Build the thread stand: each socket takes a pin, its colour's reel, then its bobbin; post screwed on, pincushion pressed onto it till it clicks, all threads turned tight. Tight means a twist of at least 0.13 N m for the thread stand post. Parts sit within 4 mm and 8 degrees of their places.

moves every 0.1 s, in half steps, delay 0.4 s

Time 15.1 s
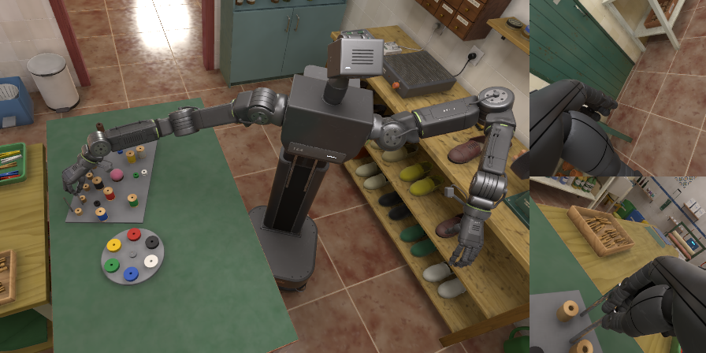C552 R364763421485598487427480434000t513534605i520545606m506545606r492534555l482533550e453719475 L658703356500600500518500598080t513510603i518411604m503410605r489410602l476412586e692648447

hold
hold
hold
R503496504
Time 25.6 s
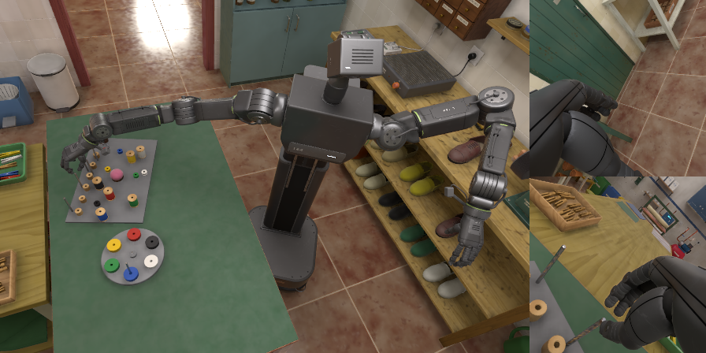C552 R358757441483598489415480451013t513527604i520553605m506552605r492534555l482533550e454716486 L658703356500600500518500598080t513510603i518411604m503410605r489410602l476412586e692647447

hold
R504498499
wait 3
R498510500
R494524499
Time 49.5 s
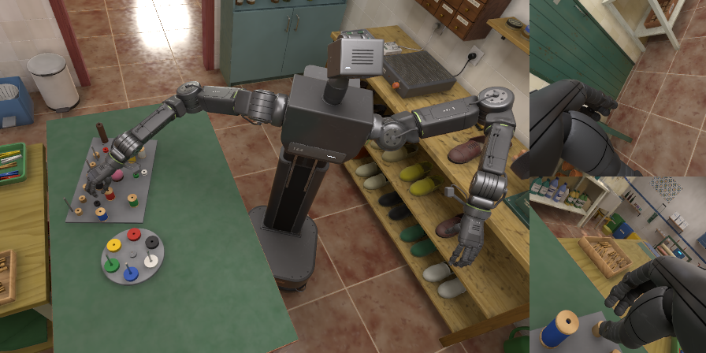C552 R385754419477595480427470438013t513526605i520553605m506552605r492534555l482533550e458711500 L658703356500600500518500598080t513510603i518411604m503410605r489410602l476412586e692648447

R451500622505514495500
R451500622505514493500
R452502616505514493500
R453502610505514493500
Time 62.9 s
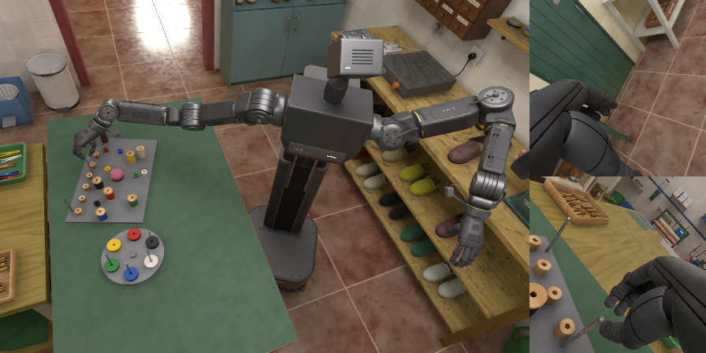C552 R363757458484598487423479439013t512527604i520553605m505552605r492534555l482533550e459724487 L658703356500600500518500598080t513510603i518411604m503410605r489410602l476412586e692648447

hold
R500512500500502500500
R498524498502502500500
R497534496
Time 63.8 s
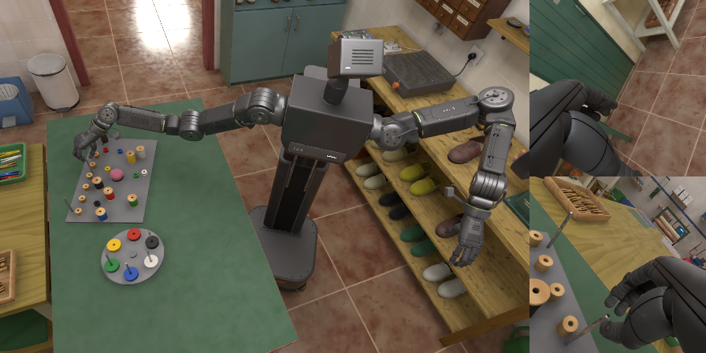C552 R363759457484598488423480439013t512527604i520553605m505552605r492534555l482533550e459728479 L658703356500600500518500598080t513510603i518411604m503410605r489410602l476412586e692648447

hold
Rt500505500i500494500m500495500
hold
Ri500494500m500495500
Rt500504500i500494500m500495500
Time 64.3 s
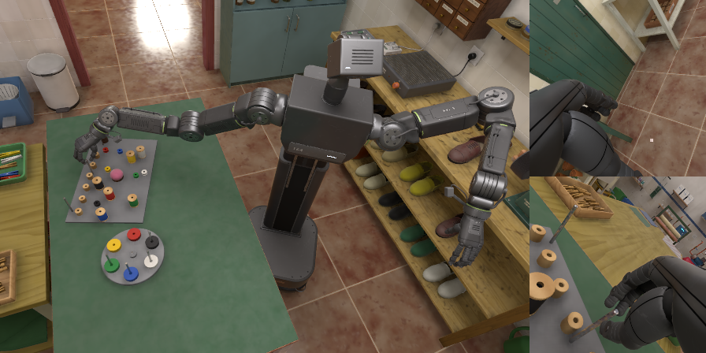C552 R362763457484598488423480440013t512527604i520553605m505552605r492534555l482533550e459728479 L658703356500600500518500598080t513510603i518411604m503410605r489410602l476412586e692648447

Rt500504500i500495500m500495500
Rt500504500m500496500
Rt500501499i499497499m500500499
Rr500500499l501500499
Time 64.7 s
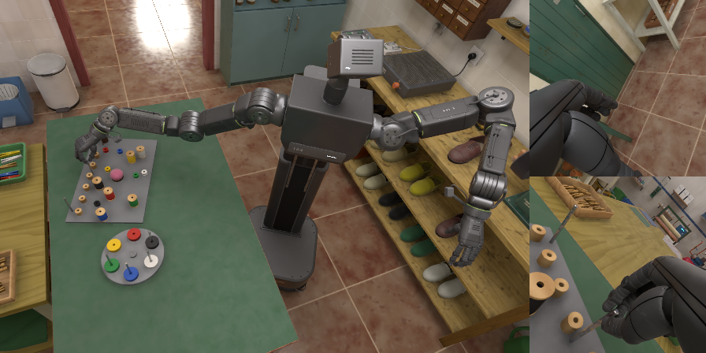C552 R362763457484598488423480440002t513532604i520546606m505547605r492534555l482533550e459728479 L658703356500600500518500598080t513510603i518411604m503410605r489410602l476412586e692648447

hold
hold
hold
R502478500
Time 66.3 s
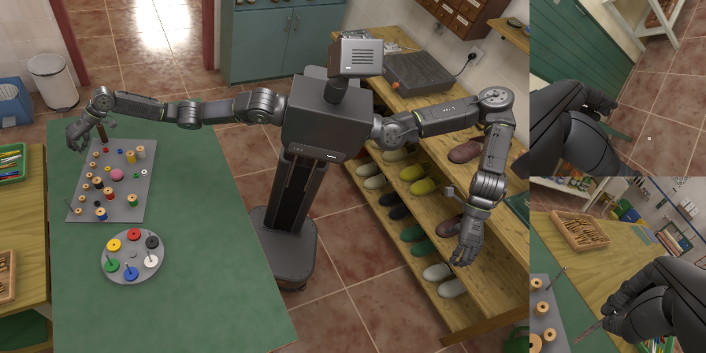C552 R368735445485598488427481434000t512533604i520543606m505545605r492534555l482533549e457721486 L658703356500600500518500598080t513510603i518411604m503410605r489410602l476412586e692647447

R562536384498492498500
R562536384498492498500
R560536384498492498500
R560536384500492498500
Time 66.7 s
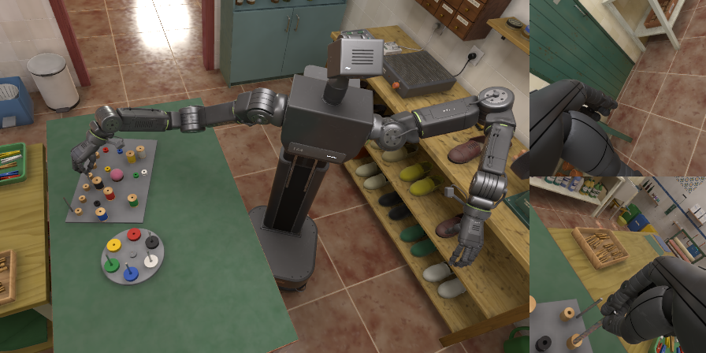C552 R378740425487598489430483431000t512533604i520543606m505545605r492534555l482533549e459725484 L658703356500600500518500598080t513510603i518411604m503410605r489410602l476412586e692648447

R560536384
R557534389500494500500
R552532398498494500500
R543524417498494500500
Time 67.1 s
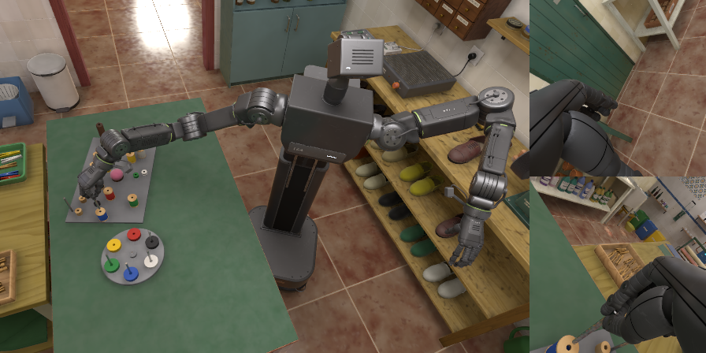C552 R388747405488599488433483428000t512533604i520543606m505545605r492534555l482533549e459728478 L658703356500600500518500598080t513510603i518411604m503410605r489410602l476412586e692648447

R532518441
R519510467
R510504486498498500500
hold
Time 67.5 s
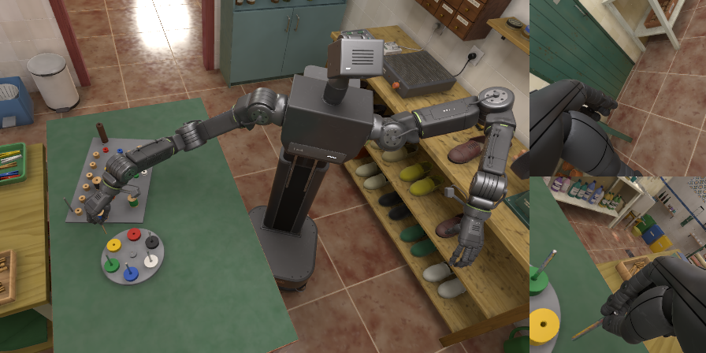C552 R397752386489599488435484426000t512533604i520542606m505545605r492534555l482533549e459730468 L658703356500600500518500598080t513510603i518411604m503410605r489410602l476412586e692648447

hold
hold
R507504503501500496500
R515510506503500492500
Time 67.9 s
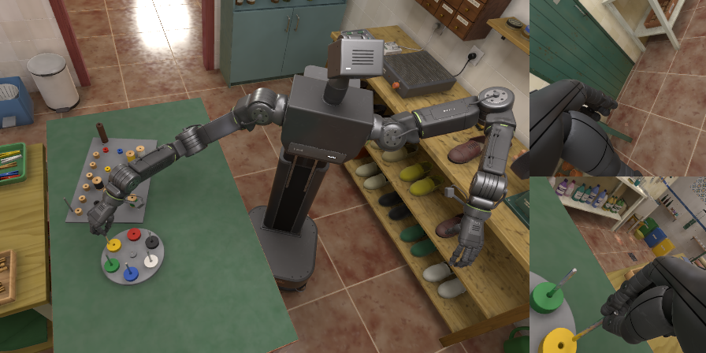C552 R400754380489599488436483425000t512533604i520542606m505545605r492534555l482533549e460732463 L658703356500600500518500598080t513510603i518411604m503410605r489410602l476412586e692648447

R515514506
R511514505
R505512503
R502510502
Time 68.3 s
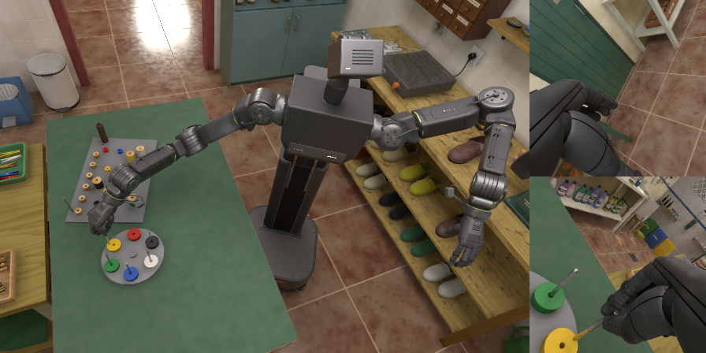C552 R401755380490599488436484424000t512533604i520542606m505545605r492534555l482533549e460732463 L658703356500600500518500598080t513510603i518411604m503410605r489410602l476412586e692648447

hold
R500502502
hold
hold
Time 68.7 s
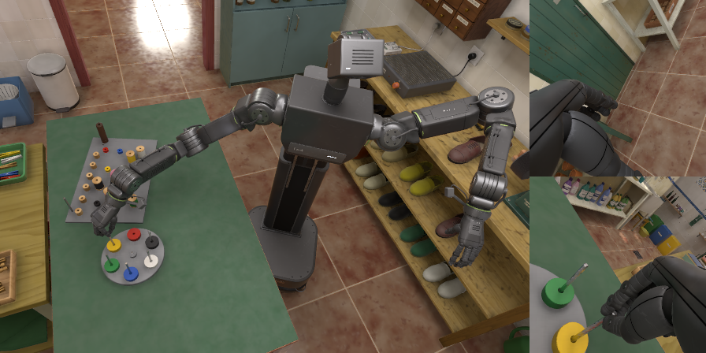C552 R403757380493599489436486424000t512533604i520542606m505545605r492534555l482533549e461733464 L658703356500600500518500598080t513510603i518411604m503410605r489410602l476412586e692648447

hold
R503498504
R505498505t500499500i500502500m500501500
R505500507t500496500i501506500m500504500
R505498509t500494500i501509500m500506500r500500501l500500501
R505496507i501508500m500506501
R503490504i500507500m500505501
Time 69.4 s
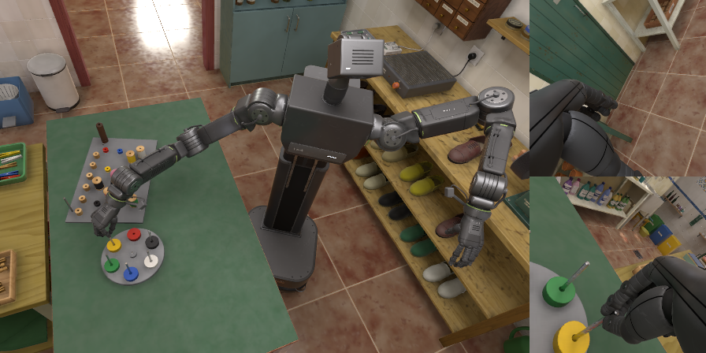C552 R403758380493599489436487424000t512533604i520542606m505545605r492534555l482533549e461733464 L658703356500600500518500598080t513510603i518411604m503410605r489410602l476412586e692648447

R502478502498500502500i499503500m500502500
R501468504499500504500i499500500
R500466512497500505500m500499500
R499474518497500505500
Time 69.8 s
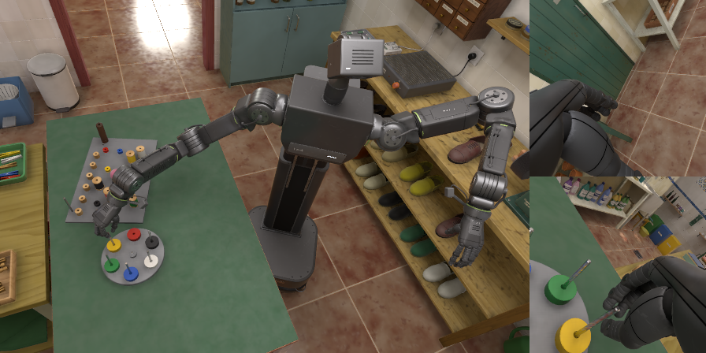C552 R404758381493599489436486424010t512528604i521550605m505551605r492534555l482533550e462733465 L658703356500600500518500598080t513510603i518411604m503410605r489410602l476412586e692648447

R499484518
R499492510500500502500
hold
hold
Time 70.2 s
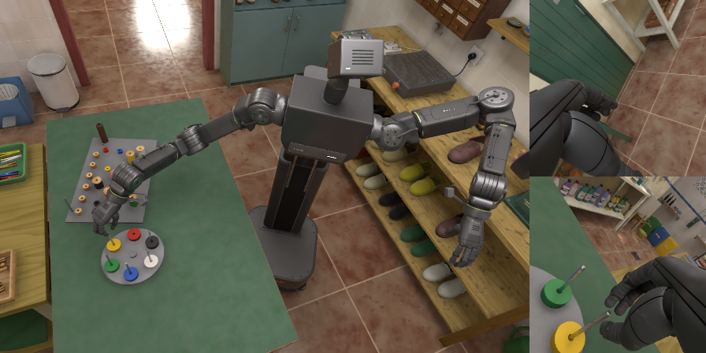C552 R404754382491599488436485424013t512527604i520552605m505553605r492534555l482533550e461733466 L658703356500600500518500598080t513510603i518411604m503410605r489410602l476412586e692648447

hold
R500506502
R501512504
R502518502
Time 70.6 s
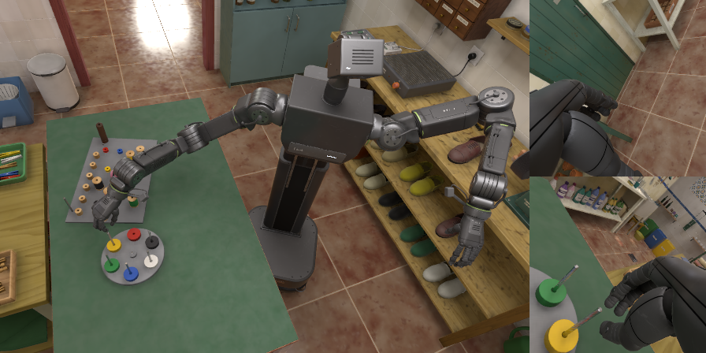C552 R403752384489599487436483425013t512527604i520552605m505552606r492534555l482533550e461732468 L658703356500600500518500598080t513510603i518411604m503410605r489410602l476412586e692648447

R502518502
R500522502
R501528504
R499536504
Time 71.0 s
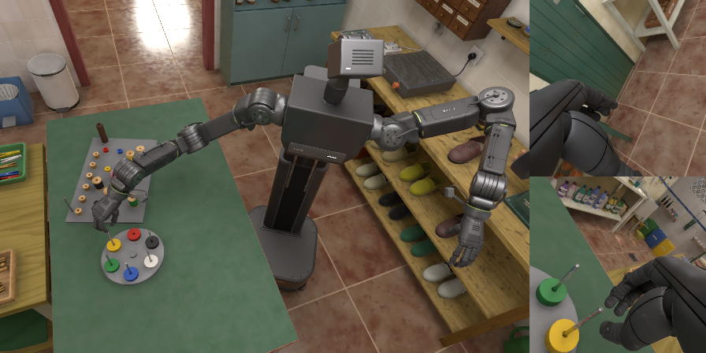C552 R403753384489599487436483425013t512527604i520552605m505552606r492534555l482533550e461733468 L658703356500600500518500598080t513510603i518411604m503410605r489410602l476412586e692648447

R499538504500500500500
R497532505
hold
Ri500501501
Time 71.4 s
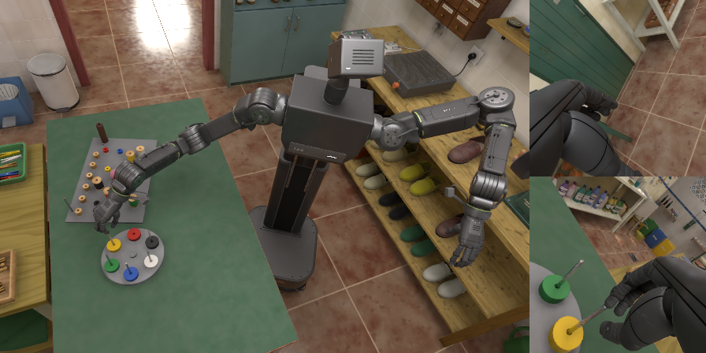C552 R403756384489599487436483425013t512527604i520552605m505552606r492534555l482533550e462734468 L658703356500600500518500598080t513510603i518411604m503410605r489410602l476412586e692648447

hold
hold
R496506501504502497500
R491490505504504497500
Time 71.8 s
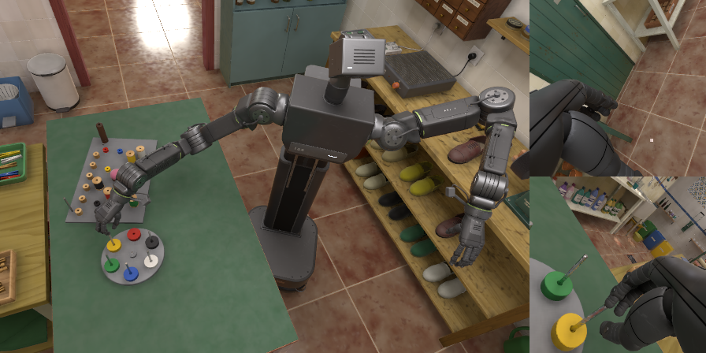C552 R403758384488598485437481425013t512527604i520552605m505552606r492534555l482533550e463735468 L659704357500600500518500598080t513510603i518411604m503410605r489410602l476412586e692647447

R465482521502512500500
R437476539499520504500
R416478559497528507500
R407484568495530507500
R401492573495532507500
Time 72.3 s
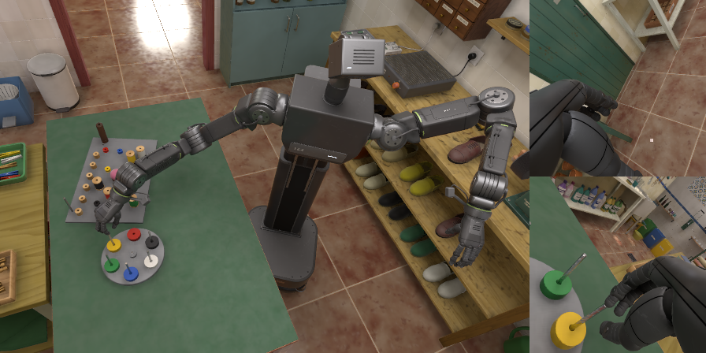C552 R403758384489598486435482426013t512527604i520553606m505552606r492534555l482533550e463735468 L658704356500600500518500598080t513510603i518411604m503410605r489410602l476412586e692648447

R397498571495530507500
R395500572495530509500
R395500570495530509500
R404504566497530508500
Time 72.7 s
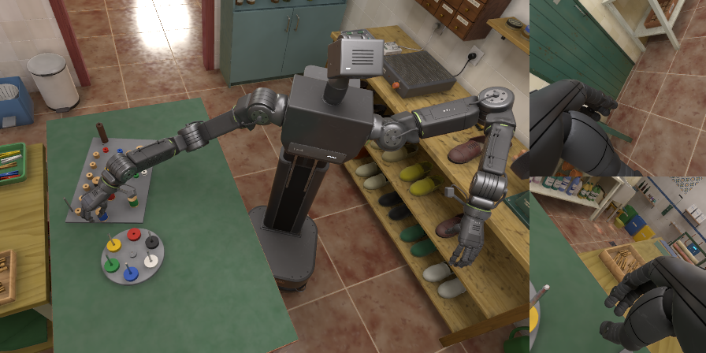C552 R388754394484598486425479437013t512527604i520553606m505552606r492534555l482533550e461733469 L658703356500600500518500598080t513510603i518411604m503410605r489410602l476412586e692648447

R414504561497528508500
R434508548497522507500
R454510533499518506500
R476508518
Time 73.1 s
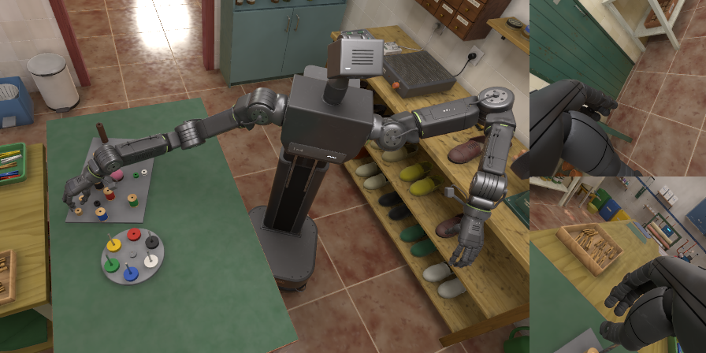C552 R370755406478597487416474452013t512527604i520553606m505552606r492534555l482533550e458729469 L658703356500600500518500598080t513510603i518411604m503410605r489410602l476412586e692648447

R491504509500506502500
hold
hold
hold
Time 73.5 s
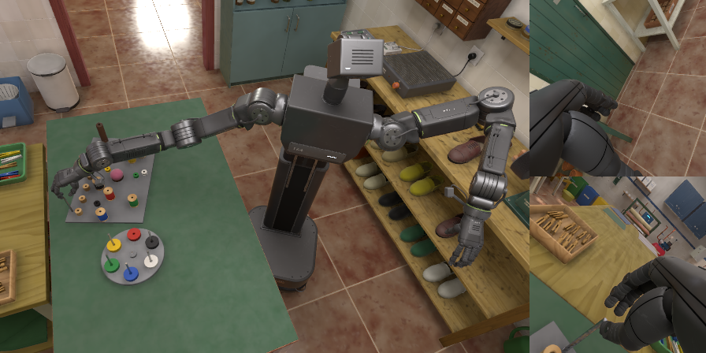C552 R359756414473596489412471463013t512527604i520553606m505552606r492534555l482533550e456725466 L658703356500600500518500598080t513510603i518411604m503410605r489410602l476412586e692648447

R496510499
R491522495500498502500
R491530495
R496530499
R500522502
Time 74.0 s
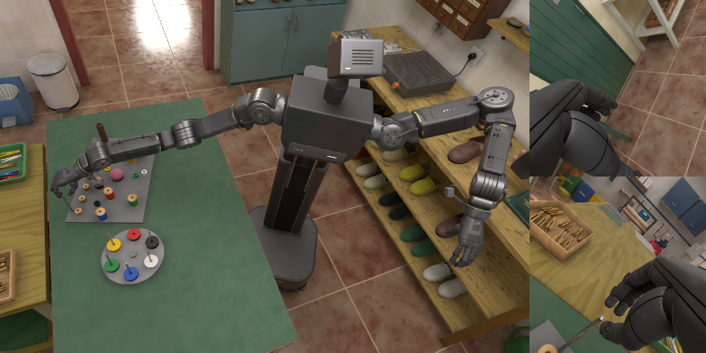C552 R358757414473596489411471464013t512527604i520553606m505552606r492534555l482533550e455725465 L658703356500600500518500598080t513510603i518411604m503410605r489410602l476412586e692648447

hold
hold
hold
Rt500501501i500495500m500497500
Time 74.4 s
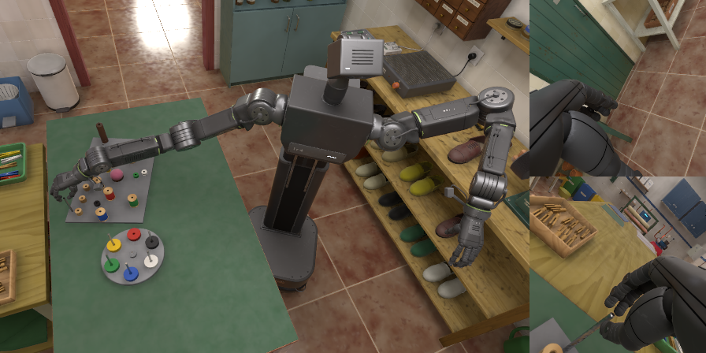C552 R357762413472595489412470464013t512527604i520553606m505552606r492534555l482533550e455725462 L658703356500600500518500598080t513510603i518411604m503410605r489410602l476412586e692648447

Rt500503501i500493500m500494500
Rt500504500i500493499
Rt500506499i500493499m500494499
Rt500506500m500494500
Rm500496500
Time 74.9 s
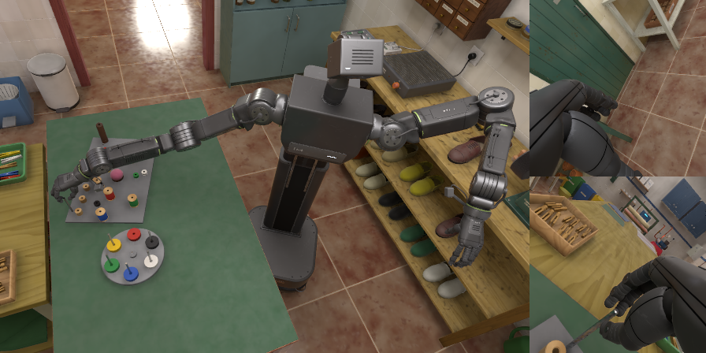C552 R357763413472595489412470464012t512527604i520552606m505551606r492534555l482533550e455725462 L658703356500600500518500598080t513510603i518411604m503410605r489410602l476412586e692648447

Rt500500499i499499499m500500499
Rr500500499l500500499
hold
Rt501501500i500499500m500499500
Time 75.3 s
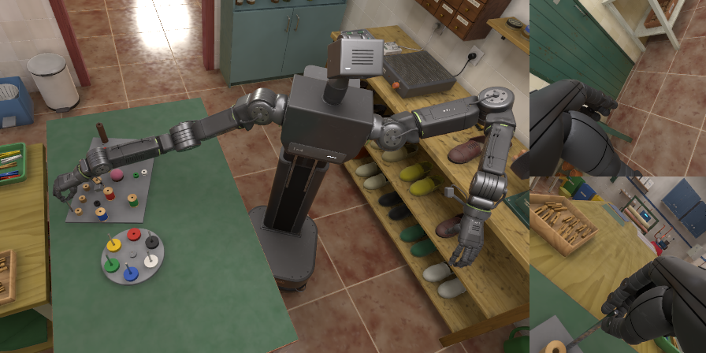C552 R357763413472595489412470464000t512532605i520543606m506544606r492534555l482533550e455725462 L658703356500600500518500598080t513510603i518411604m503410605r489410602l476412586e692648447

hold
hold
Rt500502500
hold
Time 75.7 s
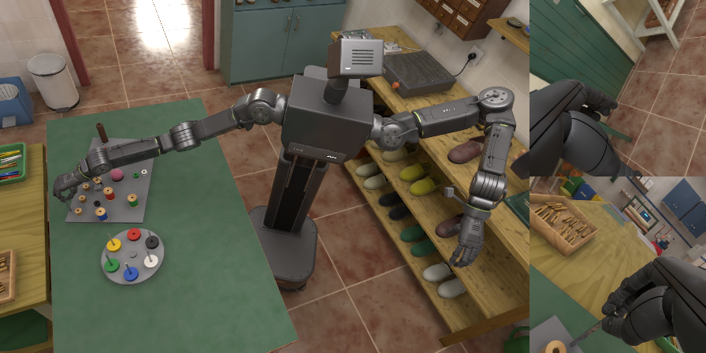C552 R357763413472595489412470464000t512531604i520543605m506544605r492534555l482533550e455725462 L658703356500600500518500598080t513510603i518411604m503410605r489410602l476412586e692648447

R500494502
R502478502500498500500
R502456502500494498500
R510428499500488498500
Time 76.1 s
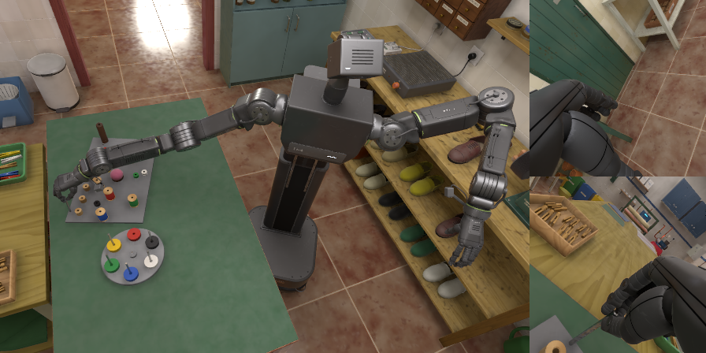C552 R357763413472595489412470464000t513531605i520543605m506544605r492534555l482533549e455725462 L658703356500600500518500598080t513510603i518411604m503410605r489410602l476412586e692648447

R520408495502482498500
R544402486502478498500
R569412476502474498500
R596438466502474498500
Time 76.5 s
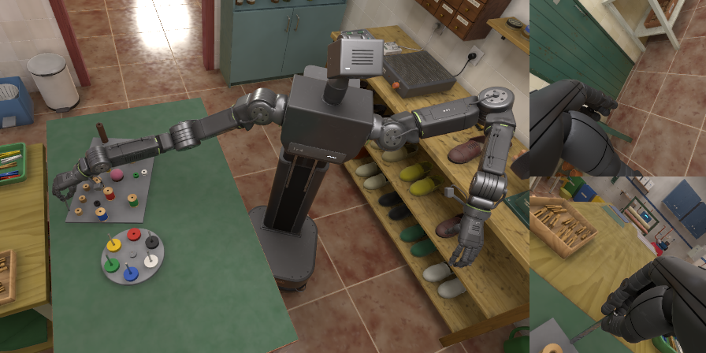C552 R357760413473595489412470463000t513531605i520543605m506544605r492534555l482533549e455724463 L658703356500600500518500598080t513510603i518411604m503410605r489410602l476412586e692648447

R611466460501474496500
R619488459501476496500
R621498456501476496500
R623504456501476496500
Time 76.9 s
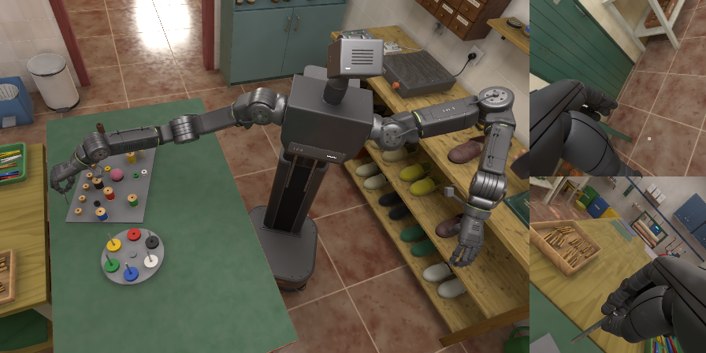C552 R361747412475596487416471454000t513531605i520543605m506544605r492534555l482533549e454723469 L658703356500600500518500598080t513510603i518411604m503410605r489410602l476412586e692648447

R623508456501476496500e527530520
R621516456501474496500
R617526459501474496500
R604544463501474496500
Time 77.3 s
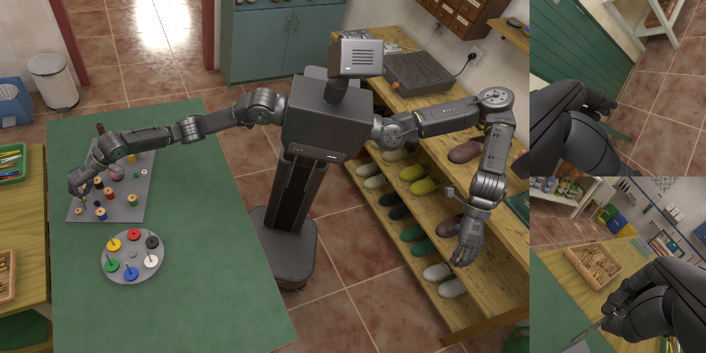C552 R382741403478596484424473441000t513531605i520543605m506544605r492533555l482533549e459729474 L658703356500600500518500598080t513510603i518411604m503410605r489410602l476412586e692648447

R585556470501476496500i499498500
R556558480501480496500
R531550489501486496500
R512532498500492498500
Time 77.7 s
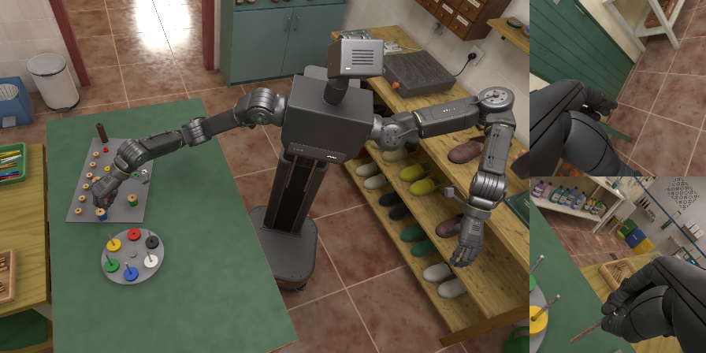C552 R400742396481597483432475431000t513531605i520543605m506544605r492533555l482533549e464734477 L658703356500600500518500598080t513510603i518411604m503410605r489410602l476412586e692648447

hold
Ri500499499
hold
hold
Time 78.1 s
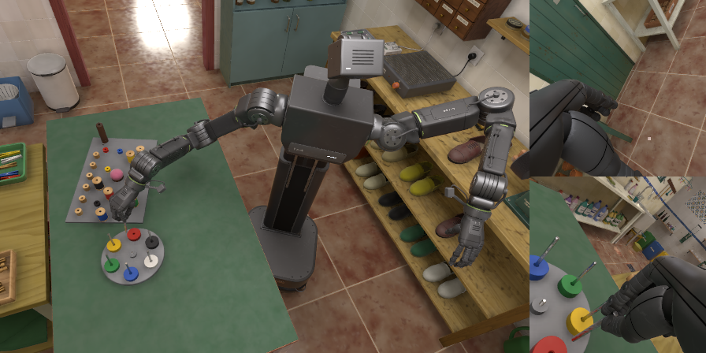C552 R414751391485597482441477422000t512531605i520543606m506544605r492534555l482533549e468738479 L658703356500600500518500598080t513510603i518411604m503410605r489410602l476412586e692648447

R509506505503500495500
R515512506507500493500
R515516508507500493500
R509514505505500495500
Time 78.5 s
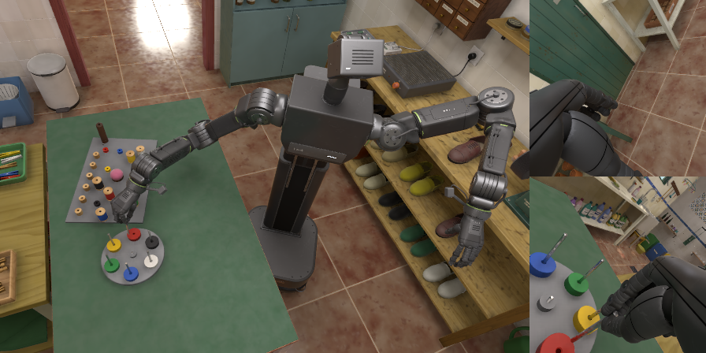C552 R415754391487597482443477421000t512531605i520543605m506544605r492533555l482533549e469739479 L658703356500600500518500598080t513510603i518411604m503410605r489410602l476412586e692648447

R505512503
R502510502
hold
R500504502
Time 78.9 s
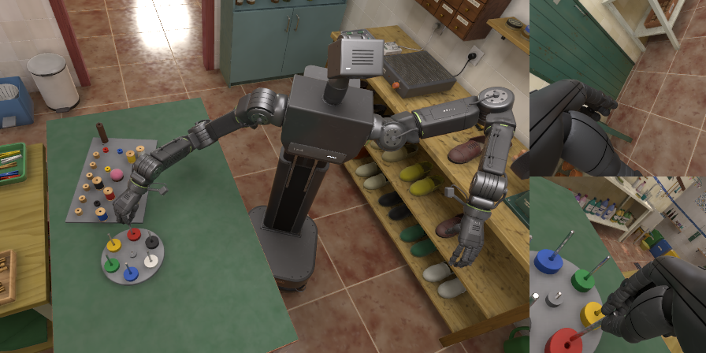C552 R417756391489598484442481420000t512531605i520543605m506544605r492533555l482533549e469739479 L658703356500600500518500598080t513510603i518411604m503410605r489410602l476412586e692648447

hold
hold
hold
R500492502
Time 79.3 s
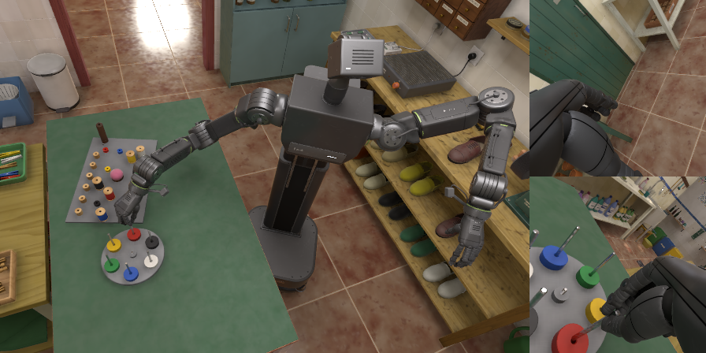C552 R417758391491598485442483420000t512531605i520543605m506544605r492533555l482533549e469739479 L658703356500600500518500598080t513510603i518411604m503410605r489410602l476412586e692648447

R498486500
R492484497504500499500
R487486496506500499500
R488492498
hold
